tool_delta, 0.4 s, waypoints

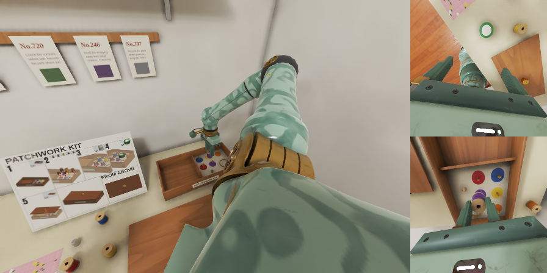R 24 494 524, 0 100 0, -50 0 86, 30. L -279 423 -21, 0 100 0, 36 0 93, 110. Base. Head -69 37. Camera 615, 0 60 80, 100 0 0

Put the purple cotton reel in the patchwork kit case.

R481499505501499506494 L500500500
